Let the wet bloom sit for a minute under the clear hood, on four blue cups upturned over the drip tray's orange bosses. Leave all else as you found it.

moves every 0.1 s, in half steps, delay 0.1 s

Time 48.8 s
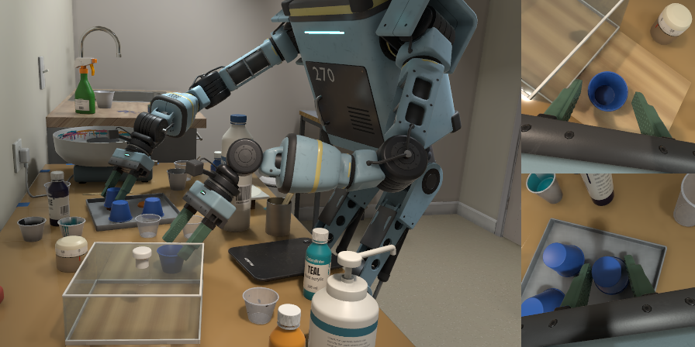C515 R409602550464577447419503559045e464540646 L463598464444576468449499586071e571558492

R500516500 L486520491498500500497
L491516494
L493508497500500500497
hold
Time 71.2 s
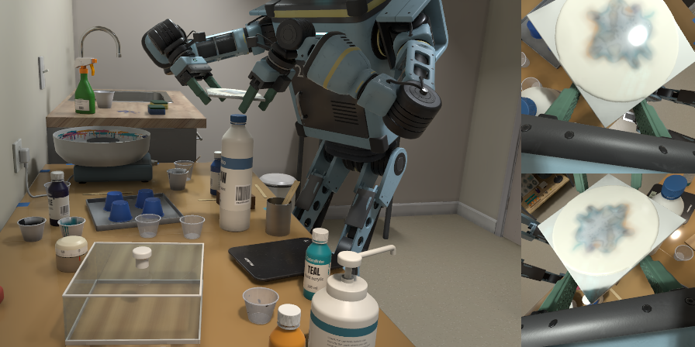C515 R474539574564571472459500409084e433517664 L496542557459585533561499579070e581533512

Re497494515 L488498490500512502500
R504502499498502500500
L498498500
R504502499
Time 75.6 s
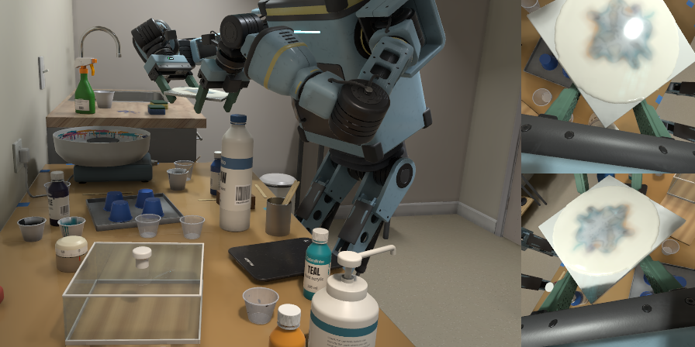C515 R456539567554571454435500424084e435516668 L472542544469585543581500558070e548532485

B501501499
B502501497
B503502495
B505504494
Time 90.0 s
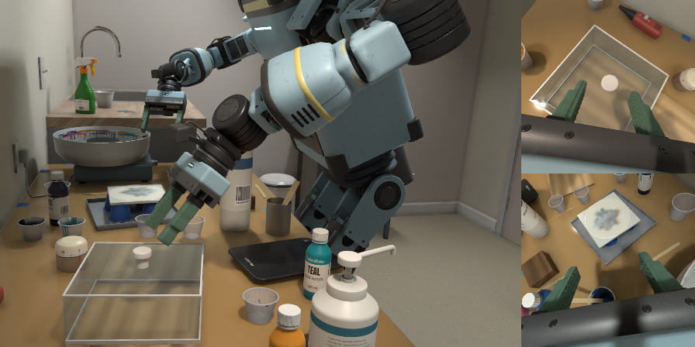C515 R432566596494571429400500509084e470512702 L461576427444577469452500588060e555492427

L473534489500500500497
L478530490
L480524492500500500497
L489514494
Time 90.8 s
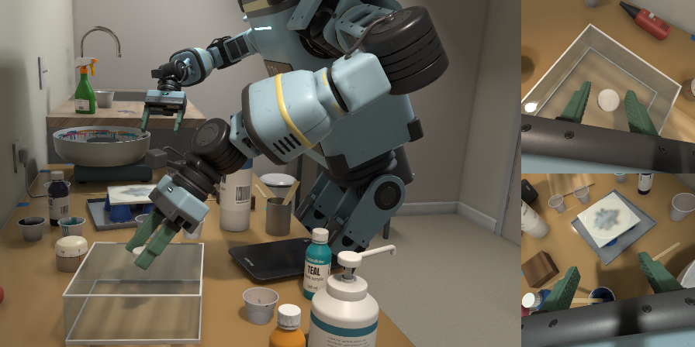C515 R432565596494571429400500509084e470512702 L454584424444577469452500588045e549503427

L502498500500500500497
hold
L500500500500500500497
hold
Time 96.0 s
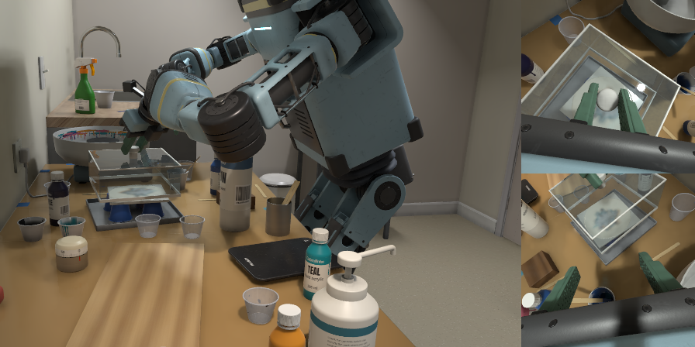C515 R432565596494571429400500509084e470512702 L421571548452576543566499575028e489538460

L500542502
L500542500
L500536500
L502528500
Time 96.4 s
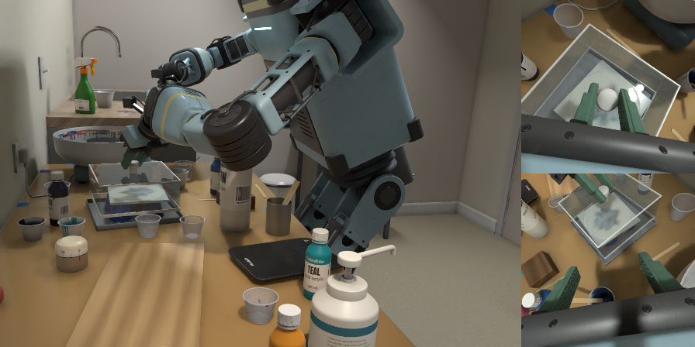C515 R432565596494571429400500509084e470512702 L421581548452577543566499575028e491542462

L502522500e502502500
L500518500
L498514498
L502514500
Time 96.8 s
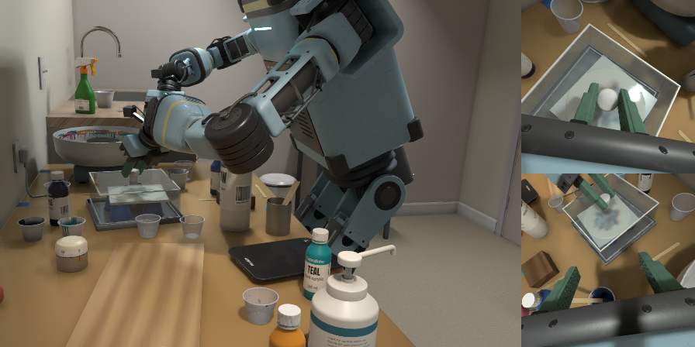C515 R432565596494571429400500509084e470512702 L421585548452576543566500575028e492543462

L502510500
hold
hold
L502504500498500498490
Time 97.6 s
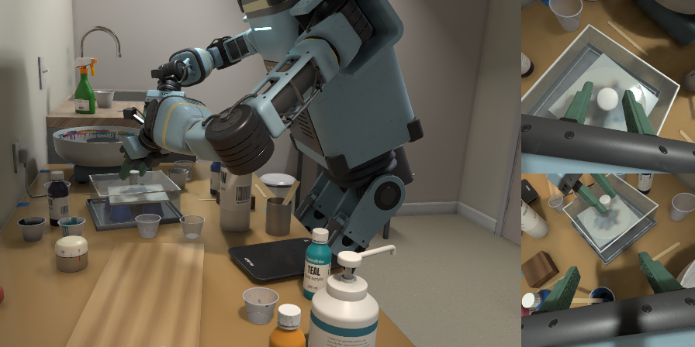C515 R432566596494571429400500509084e470512702 L422586548452577542566500575050e492544463

hold
hold
R500500500500500502526 L500498498
L507486493
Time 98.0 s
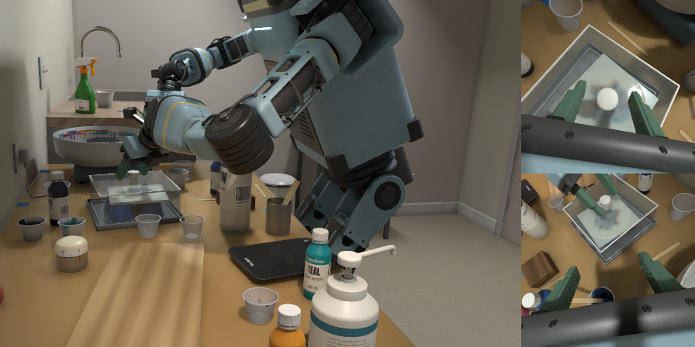C515 R432565596494571429400500509084e470512702 L421586548452577542566500575060e492543463

L514472487500500500540
L519452482500500500540
L520434480500500500540
L515420485500500500529
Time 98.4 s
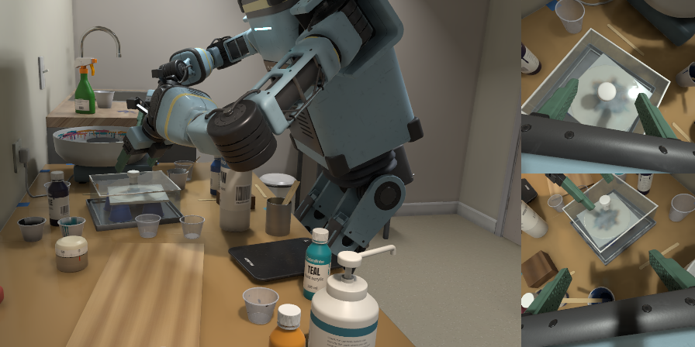C515 R432565596493571429400499509110e470512702 L425578545452577542566500575088e493541459

L510414490e486460480
L505418495e479458486
L502426498
L502446500
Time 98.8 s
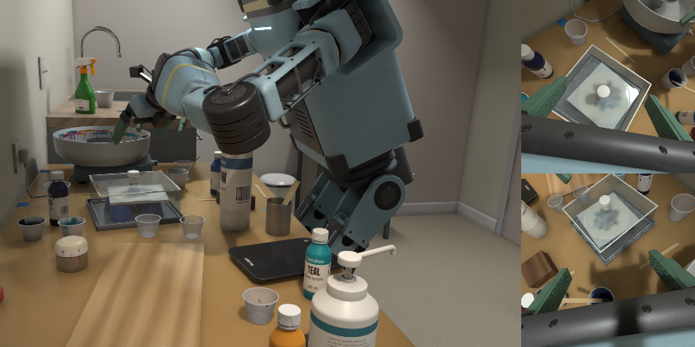C515 R432566596493571429400500509110e470512702 L427560543452577542566500575110e491533455

L500462500
L500480500
hold
hold
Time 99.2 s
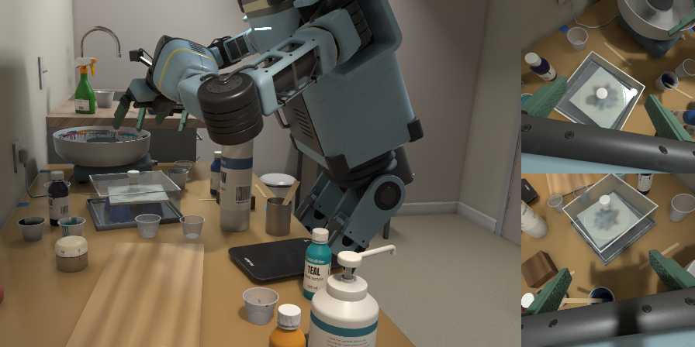C515 R432565596493571429400500509110e470512702 L427552543452577542566500575110e488529454

hold
hold
hold
hold
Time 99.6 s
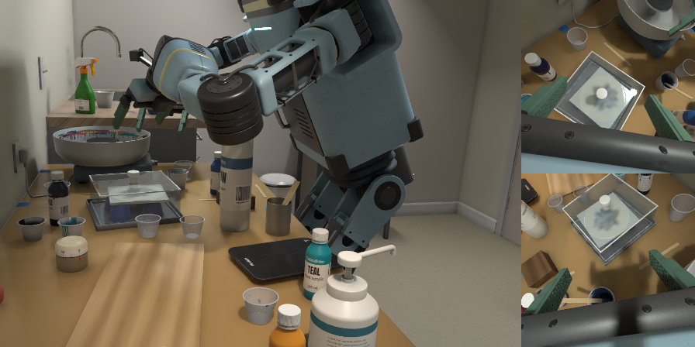C515 R432565596493571429400500509110e470512702 L427553543452577542566500575110e488529454

hold
hold
hold
hold
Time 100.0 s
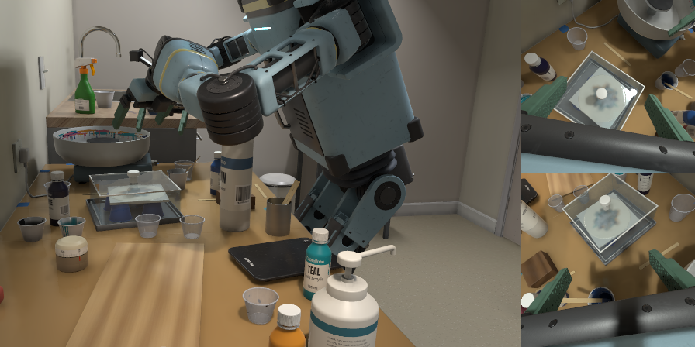C515 R432565596493571430400500509110e470512702 L427553543452577542566500575110e488529454

hold
hold
hold
hold
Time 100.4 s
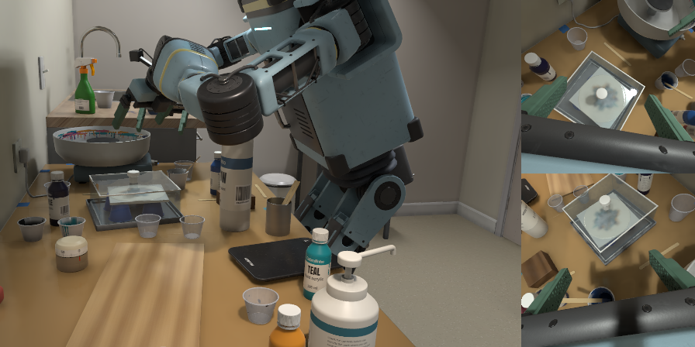C515 R432565596493571430400500509110e470512702 L427553543452577542566500575110e488529454

hold
hold
hold
hold
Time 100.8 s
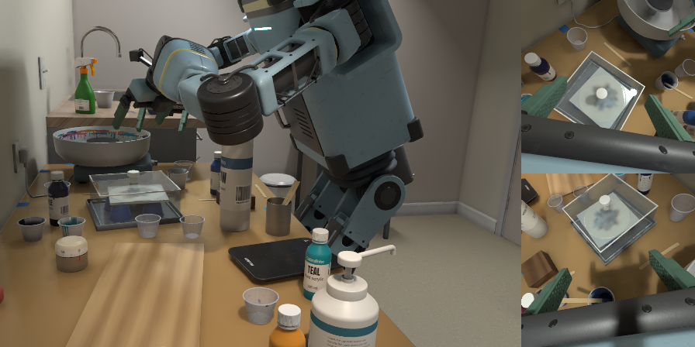C515 R432565596493571430400500509110e470512702 L427553543452577542566500575110e488529454

hold
hold
hold
hold
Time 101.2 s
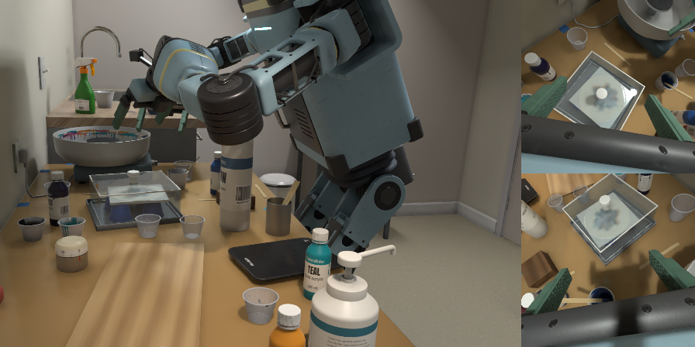C515 R432565596493571430400500509110e470512702 L427553543452577542566500575110e488529454

hold
hold
hold
hold
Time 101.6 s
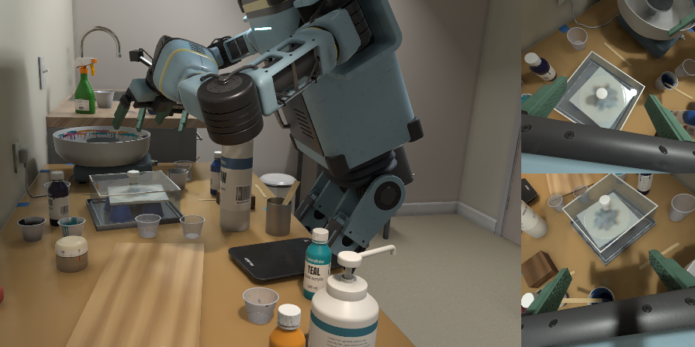C515 R432565596493571430400500509110e470512702 L427553543452577542566500575110e488529454

hold
hold
hold
hold
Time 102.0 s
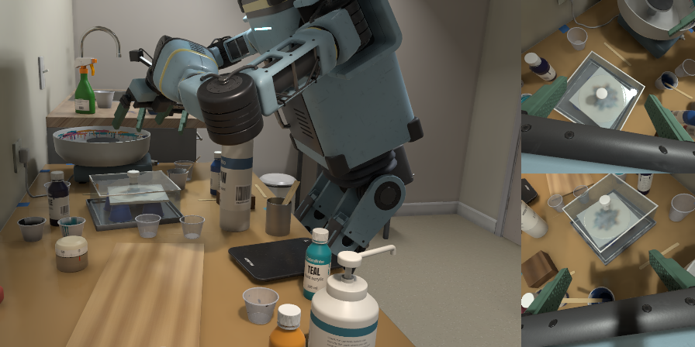C515 R432565596493571429400500509110e470512702 L427553543452577542566500575110e488529454

hold
hold
hold
hold
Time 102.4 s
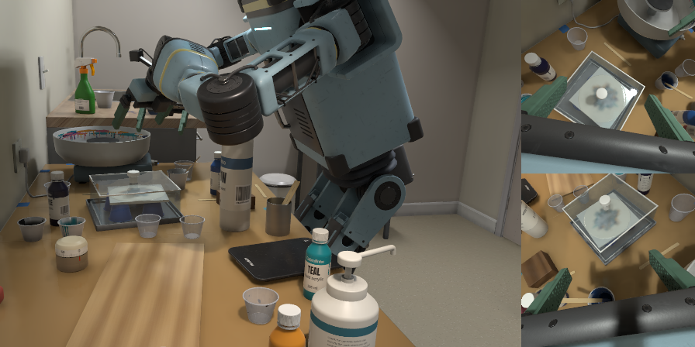C515 R432565596493571429400500509110e470512702 L427553543452577542566500575110e488529454

hold
hold
hold
hold
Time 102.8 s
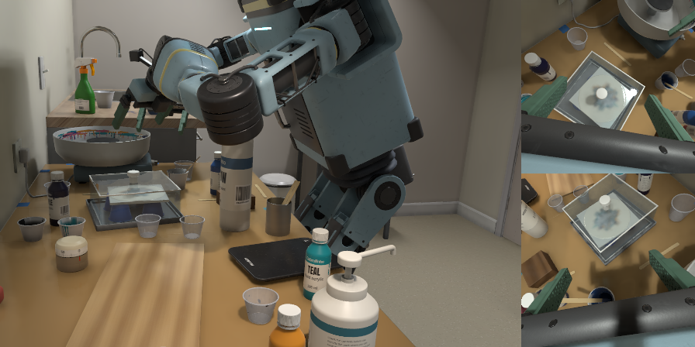C515 R432565596493571430400500509110e470512702 L427553543452577542566500575110e488529454

hold
hold
hold
hold
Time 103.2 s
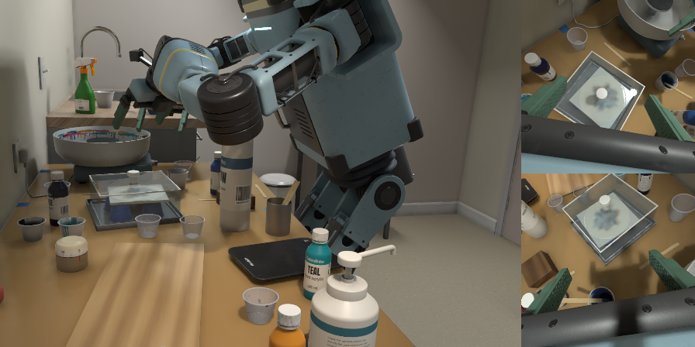C515 R432565596493571430400500509110e470512702 L427553543452577542566500575110e488529454

hold
hold
hold
hold
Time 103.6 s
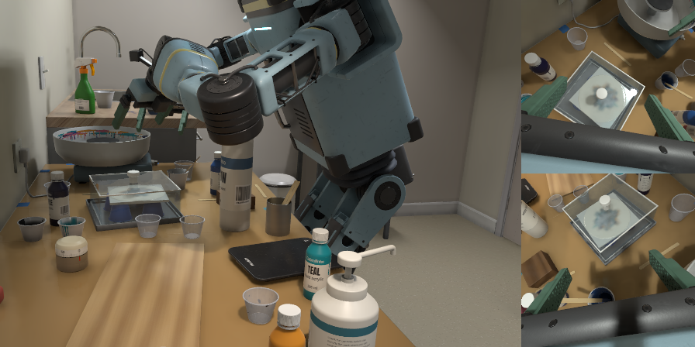C515 R432565596493571430400500509110e470512702 L427553543452577542566500575110e488529454

hold
hold
hold
hold
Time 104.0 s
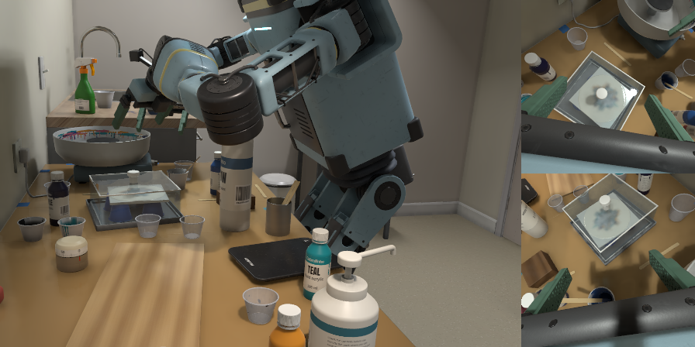C515 R432565596493571430400500509110e470512702 L427553543452577542566500575110e488529454

hold
hold
hold
hold
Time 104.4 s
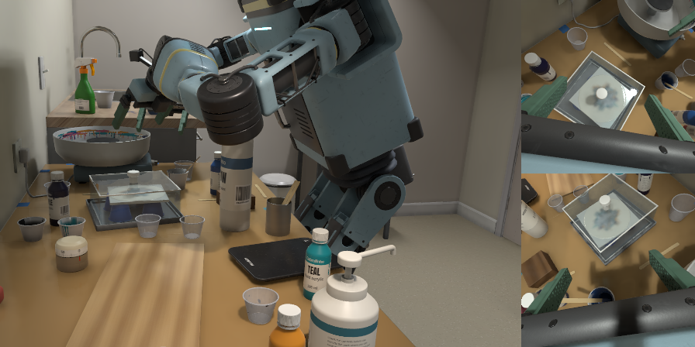C515 R432565596493571429400500509110e470512702 L427553543452577542566500575110e488529454

hold
hold
hold
hold
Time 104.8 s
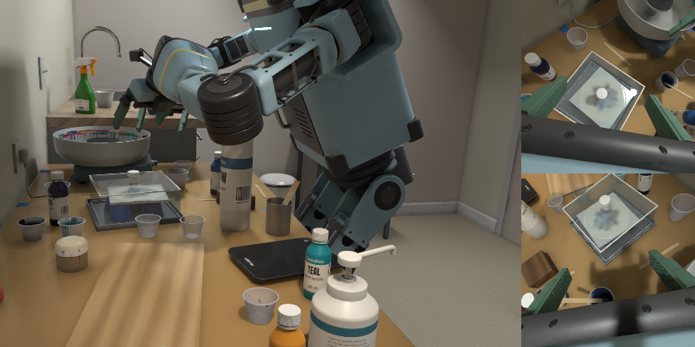C515 R432565596493571430400500509110e470512702 L427553543452577542566500575110e488529454

hold
hold
hold
hold
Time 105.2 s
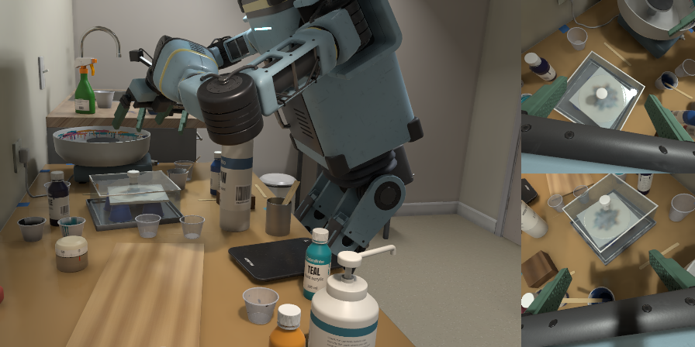C515 R432565596493571430400500509110e470512702 L427553543452577542566500575110e488529454

hold
hold
hold
hold
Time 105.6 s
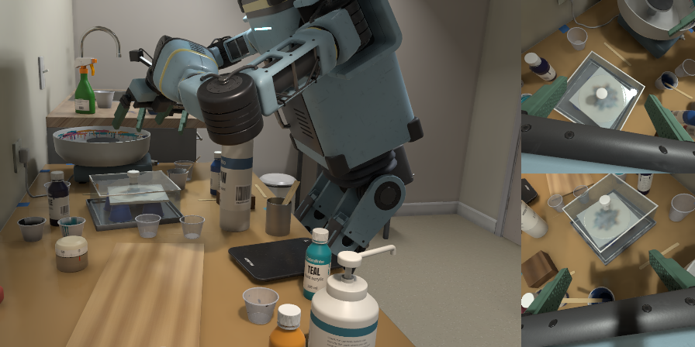C515 R432565596493571430400500509110e470512702 L427553543452577542566500575110e488529454

hold
hold
hold
hold
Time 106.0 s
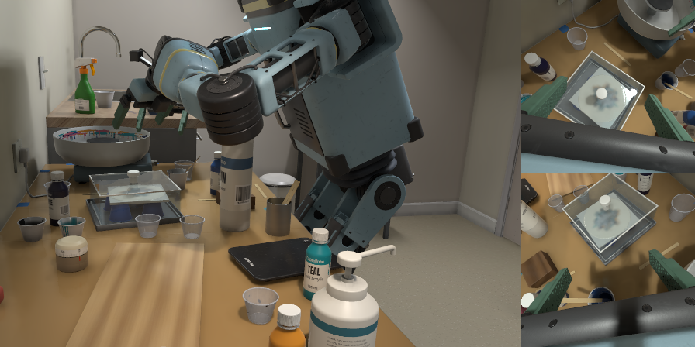C515 R432565596493571430400500509110e470512702 L427553543452577542566500575110e488529454

hold
hold
hold
hold
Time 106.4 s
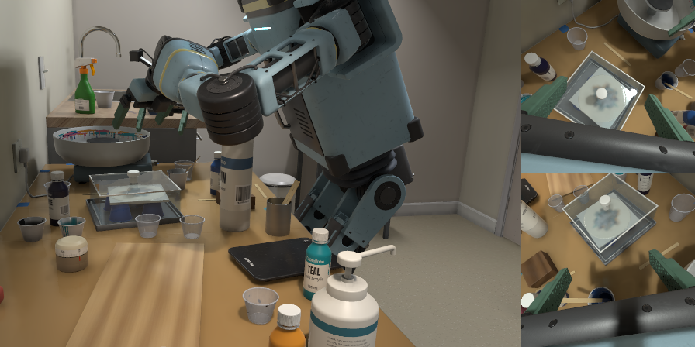C515 R432565596493571430400500509110e470512702 L427553543452577542566500575110e488529454

hold
hold
hold
hold
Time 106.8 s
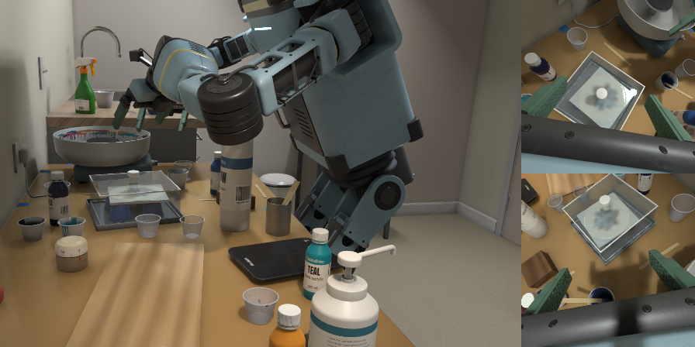C515 R432565596493571430400500509110e470512702 L427553543452577542566500575110e488529454

hold
hold
hold
hold
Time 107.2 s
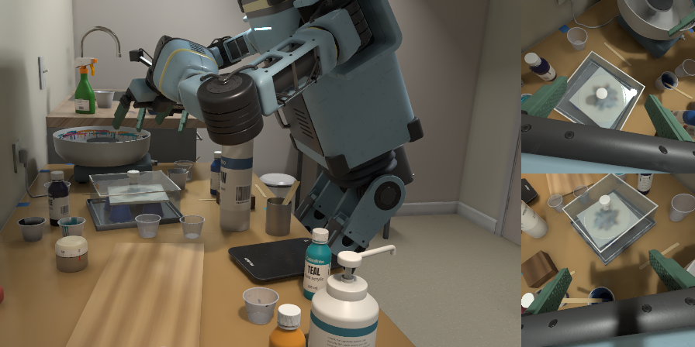C515 R432565596493571430400500509110e470512702 L427553543452577542566500575110e488529454

hold
hold
hold
hold
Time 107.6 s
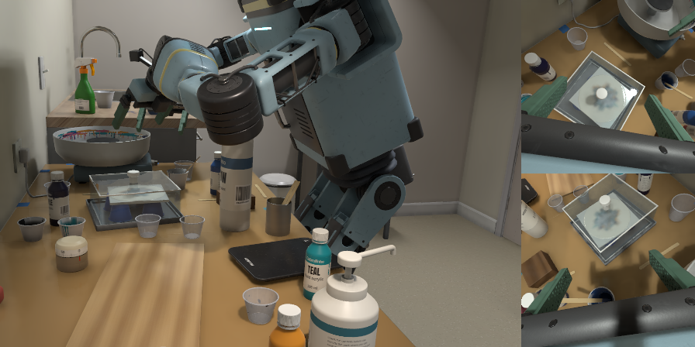C515 R432565596493571430400500509110e470512702 L427553543452577542566500575110e488529454

hold
hold
hold
hold
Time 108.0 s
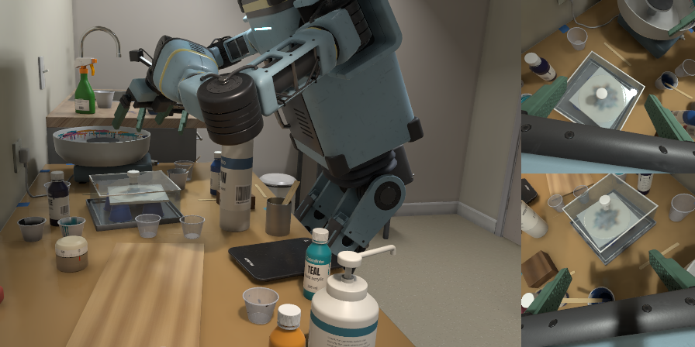C515 R432565596493571430400500509110e470512702 L427553543452577542566500575110e488529454

hold
hold
hold
hold
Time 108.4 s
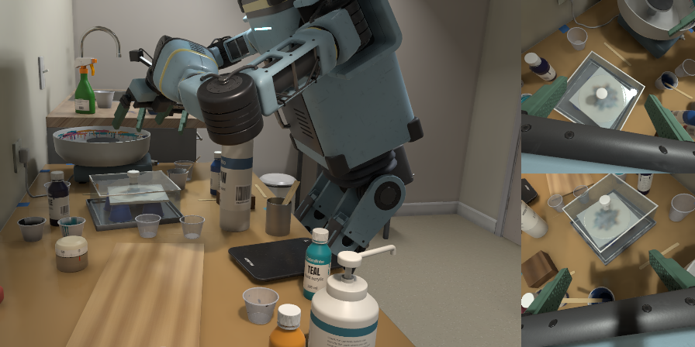C515 R432565596493571430400500509110e470512702 L427553543452577542566500575110e488529454

hold
hold
hold
hold
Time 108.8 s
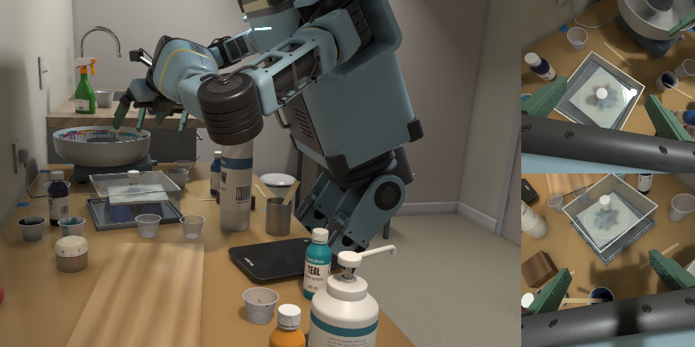C515 R432565596493571430400500509110e470512702 L427553543452577542566500575110e488529454

hold
hold
hold
hold
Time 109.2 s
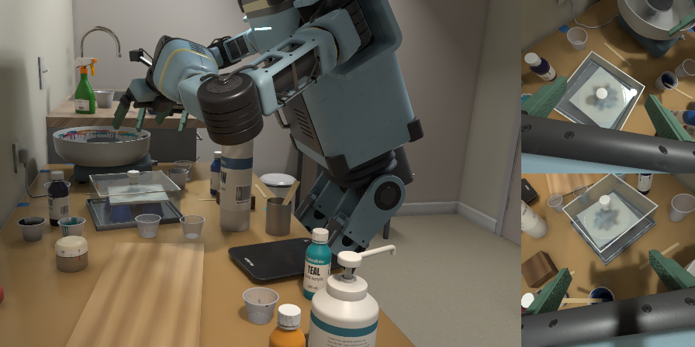C515 R432565596493571430400500509110e470512702 L427553543452577542566500575110e488529454

hold
hold
hold
hold
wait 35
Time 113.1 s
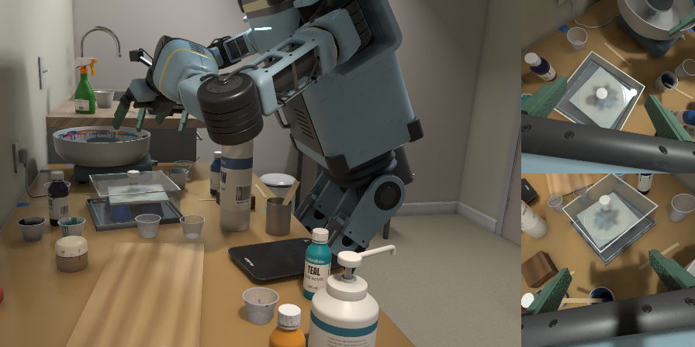C515 R432565596493571430400500509110e470512702 L427553543452577542566500575110e488529454

hold
hold
hold
hold
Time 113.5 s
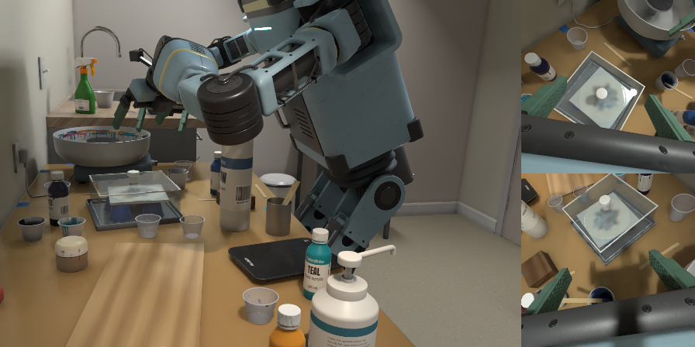C515 R432565596493571430400500509110e470512702 L427553543452577542566500575110e488529454

hold
hold
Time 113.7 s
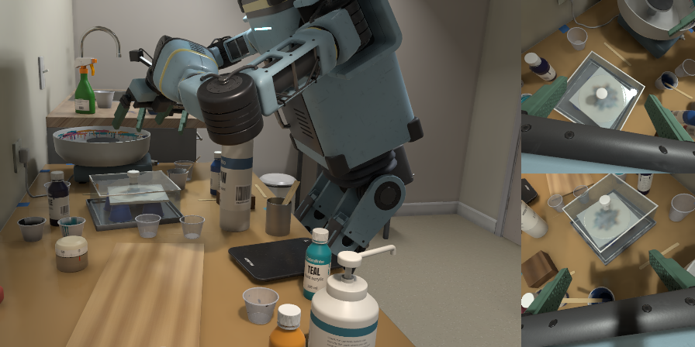C515 R432565596493571430400500509110e470512702 L427553543452577542566500575110e488529454

hold
hold
hold
hold
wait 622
done
